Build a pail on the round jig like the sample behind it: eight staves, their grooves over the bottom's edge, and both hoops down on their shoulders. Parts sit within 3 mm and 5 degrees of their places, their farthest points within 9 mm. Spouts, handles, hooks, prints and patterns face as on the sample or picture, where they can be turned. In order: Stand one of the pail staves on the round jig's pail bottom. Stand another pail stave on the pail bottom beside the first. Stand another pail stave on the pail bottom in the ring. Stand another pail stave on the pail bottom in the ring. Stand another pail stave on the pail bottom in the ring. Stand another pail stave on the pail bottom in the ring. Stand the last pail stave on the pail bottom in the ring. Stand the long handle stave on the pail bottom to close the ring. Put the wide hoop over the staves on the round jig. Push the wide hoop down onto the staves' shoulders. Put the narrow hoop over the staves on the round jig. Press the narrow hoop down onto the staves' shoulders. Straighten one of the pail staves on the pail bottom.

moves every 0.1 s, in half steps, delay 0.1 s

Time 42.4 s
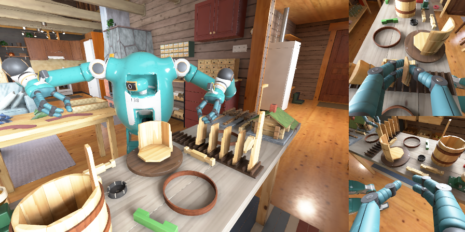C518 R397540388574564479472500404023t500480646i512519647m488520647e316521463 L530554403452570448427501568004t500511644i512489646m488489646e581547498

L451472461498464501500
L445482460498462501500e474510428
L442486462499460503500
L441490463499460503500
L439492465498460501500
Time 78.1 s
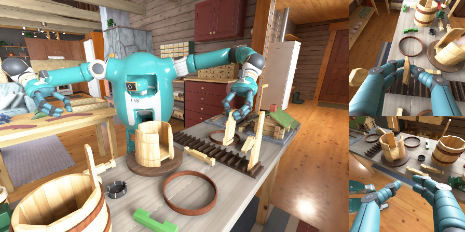C518 R397540388574564479472500404023t500480646i512519647m488520647e316521463 L550539378455570444423502564004t500512644i512490646m488490646e586488483

L418434511501482502500
L409446512501482502500
L399466512501482502500
L394484513501482502500
L393496514499482503500e471474452
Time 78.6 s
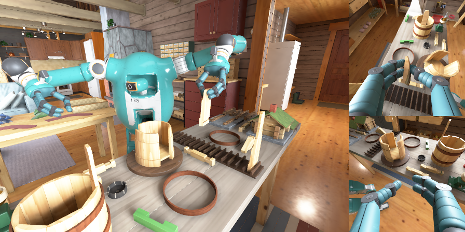C518 R397540388574564479472500404023t500480646i512519647m488520647e316521463 L527523380464570438414501551004t500512644i512490646m488490646e583479481

L393498514498482501500e465476442
L393498514500482500500e457480430
L393500514501482502500e448486422
L391500512499482503500e436484418
L391498512498482501500
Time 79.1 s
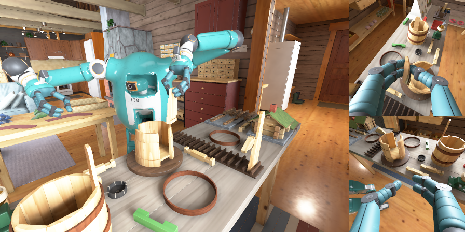C518 R397540388574564479472500404023t500480646i512519647m488520647e316521463 L498523383474570433407501537004t500512644i512490646m488490646e573474464

L393498514500482500500
L393504514501482502500
L396514511499482503500e389488428
L406532512500480500500
L435562508500480500500
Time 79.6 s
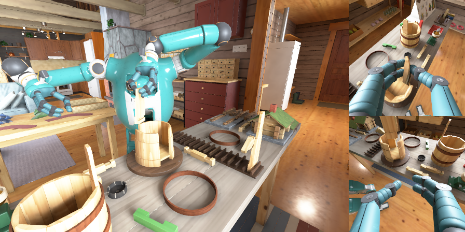C518 R397540388574564479472500404023t500480646i512519647m488520647e316521463 L469524385485569429402500521004t500512644i512490646m488490646e548470442

L465590505498482501500
L487606502499482503500
L497602502501484502500e459558470
L498574501500488500500
L498544501500492500500
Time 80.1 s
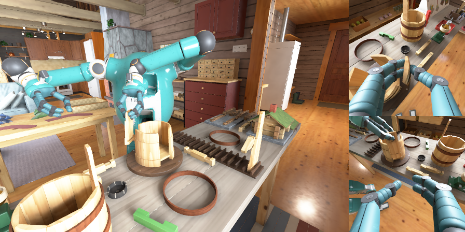C518 R397540388574564479472500404023t500480646i512519647m488520647e316521463 L459546386497569428400500504004t500512644i512490646m488490646e530482430

L501524502
L503514501
hold
L500502500
hold
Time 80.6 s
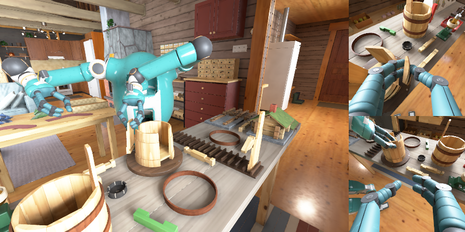C518 R397540388574564479472500404023t500480646i512519647m488520647e316521463 L459553386500569428400500500004t500512644i512490646m488490646e528486428

hold
L506508501501496497500
L512516499502492496500
L516526499504490495500
L519530499504490495500
L514524500
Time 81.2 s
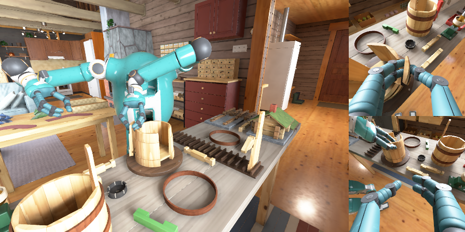C518 R397540388574564479472500404023t500480646i512519647m488520647e316521463 L462557386505570429400503495004t500512644i512490646m488490646e527488427

L506514501t500473484i500522489m500524487
L501508502
hold
hold
L503502501
L507502503
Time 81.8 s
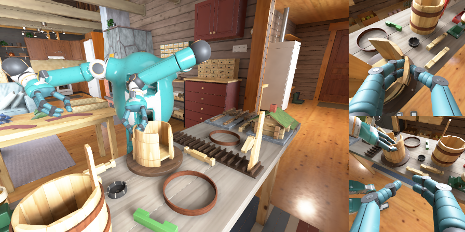C518 R397540388574564479472500404023t500480646i512519647m488520647e316521463 L463560386508570429400504493004t500512644i512490646m488490646e527490427

L508500502
L510500500501500497500
L509500499499500496500
L507500500501500494500
hold
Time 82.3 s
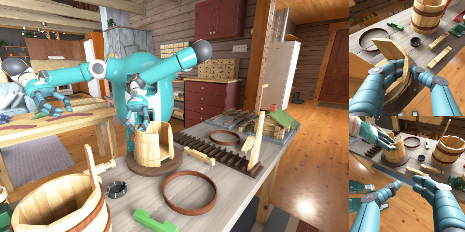C518 R397540388574564479472500404023t500480646i512519647m488520647e316521463 L465560386509570430400505493004t500512644i512490646m488490646e528489427

hold
hold
L502502499500498493500
L502502499498498487500
L500502500498498490500
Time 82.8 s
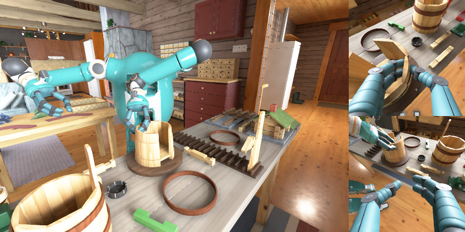C518 R397540388574564479472500404023t500480646i512519647m488520647e316521463 L466560386511570430401509492004t500511644i512490646m488490646e527489427

hold
Lt500474485i500524487
hold
Lt500480490i500518491m500518491
Lt500493497i500507497m500507497
L502502499t500501500i500499500m500499500
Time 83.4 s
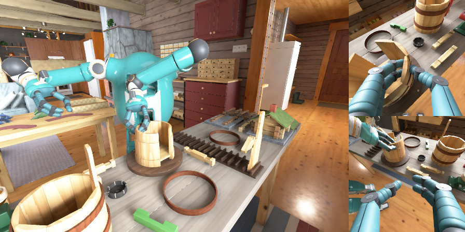C518 R397540388574564479472500404023t500480646i512519647m488520647e316521463 L466560386515569429401513491005t500512644i512489647m488490646e524489427

Lt500502500i500498500m500498500
Lt500503500i500497500m500497500
Lt500504500i500497500m500496500
Lt500507501i500493500m500493500
Lt500507501i500495500
Lt500503501
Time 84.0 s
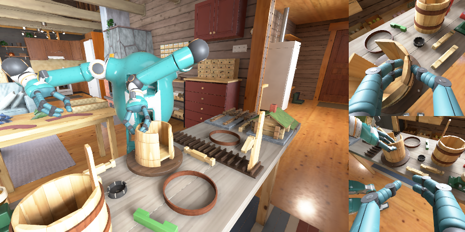C518 R397540388574564479472500404023t500480646i512519647m488520647e316521463 L466560386515569430401513491016t500517644i512484647m488485647e524489427

hold
hold
hold
L501488502499502503500
L502472503500506507500
L509450503500512514500
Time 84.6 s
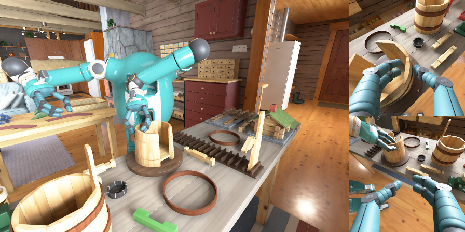C518 R397540388574564479472500404023t500480646i512519647m488520647e316521463 L466558386514569429401512492023t500520645i512481647m488481647e525488427

L525434505501516519500
L559448501505518514500e607460550
L591470498509520506500
L608486494512520499500
L610494494510520498500
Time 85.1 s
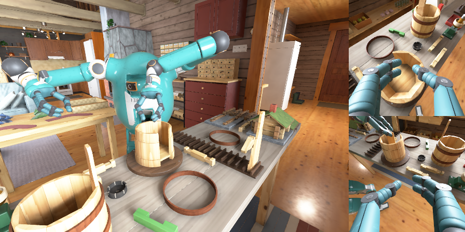C518 R397540388574564479472500404023t500480646i512519647m488520647e316521463 L480547387495573432400501508023t500520645i512481647m488481647e548480438

L610496494510520498500e594486590
L610496494511520495500
L609496492511520495500
L610500494511520495500
L610500494508520494500
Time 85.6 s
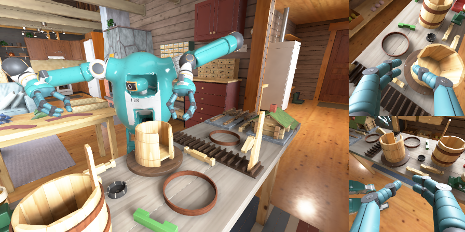C518 R397540388574564479472500404023t500480646i512519647m488520647e316521463 L510546386485580441404502527023t500520645i512481647m488481647e573477462

L610500494510520493500
L609500492510522493500
L608500494510522493500
L609500492511520495500e514506531
L609498492511520495500e508504519
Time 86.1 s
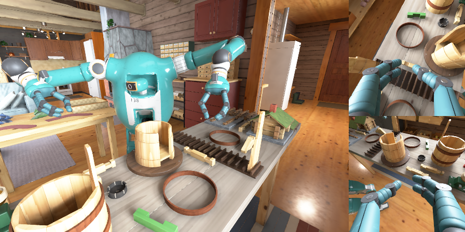C518 R397540388574564479472500404023t500480646i512519647m488520647e316521463 L539546386479585452410503544023t500520645i512481647m488481647e582478478

L608498494510522493500
L608500494510522493500
L608502491511522495500
L603506484511522495500
L584514466510520493500
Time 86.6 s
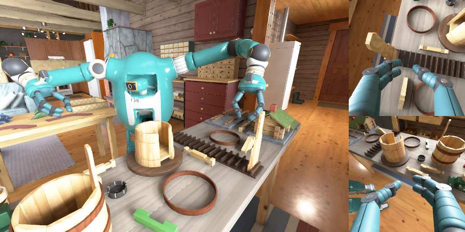C518 R397540388574564479472500404023t500480646i512519647m488520647e316521463 L569545385474590465420501561023t500520645i512481647m488481647e583481479

L559522455507518493500
L528522459504514495500
L509514474502508496500
L503506486
L500504493
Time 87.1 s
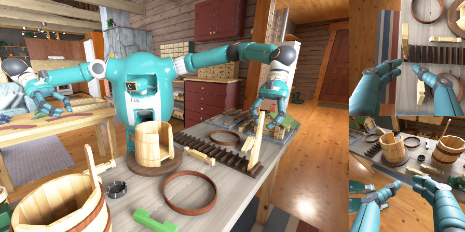C518 R397540388574564479472500404023t500480646i512519647m488520647e316521463 L579550377474593473429500570023t500520645i512481647m488481647e578488465

L499502496
hold
L501500497
hold
hold
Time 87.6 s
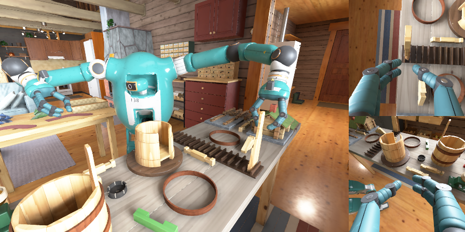C518 R397540388574564479472500404023t500480646i512519647m488520647e316521463 L579550376474593473429501570023t500520645i512481647m488481647e577488463

hold
L495504496
L489510491
L480518482
L476524475500498500500
L473530472e483508473
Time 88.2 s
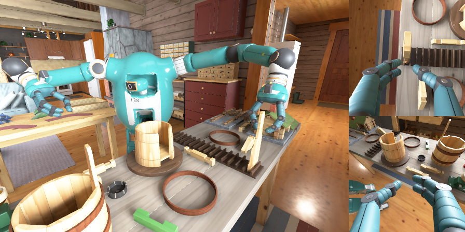C518 R397540388574564479472500404023t500480646i512519647m488520647e316521463 L576553373474593473429501570023t500520645i512481647m488481647e576489461

L475528474t500496500i500505499m500504500
L479520480t500495500i500506499m500505500
L489512488i500506500m500505500
L495508496t500495500i500505500m500505500
Lt500495500i500505500m500505500
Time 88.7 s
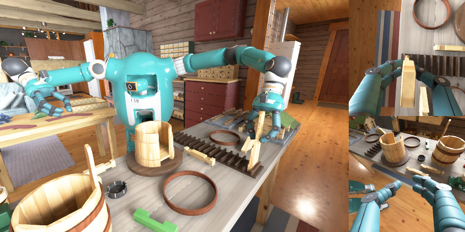C518 R397540388574564479472500404023t500480646i512519647m488520647e316521463 L571558368475593473428501570013t500516645i512486647m488485647e573492456

L500500500t500495500i500505500m500505500
Lt500501500i500501500m500506500
Lt500489495i500509496m500509496
Lt500478488i500517492m500516492
Lt500469481i500523488m500521488
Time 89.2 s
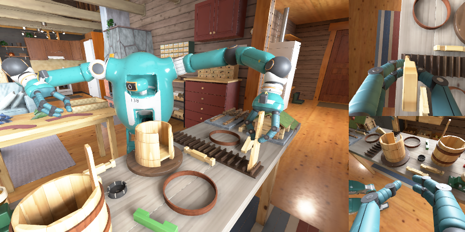C518 R397540388574564479472500404023t500480646i512519647m488520647e316521463 L571559368475593472428501570006t500513645i512490647m488490647e573492455

hold
L500496500t500471483i500523488m500522489
L500486500
L498474501500498500500
L491460501500490500500
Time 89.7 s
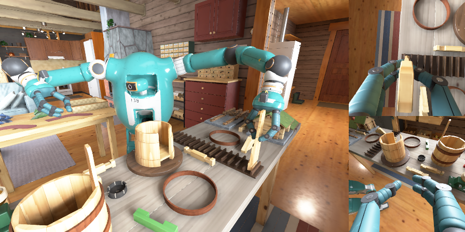C518 R397540388574564479472500404023t500480646i512519647m488520647e316521463 L571557367475593472428501569004t500511644i512490646m488490646e573492456

L485454503500482500500
L478466503500472500500
L472482505500466500500
L467490506500462500500
L467492506500462500500
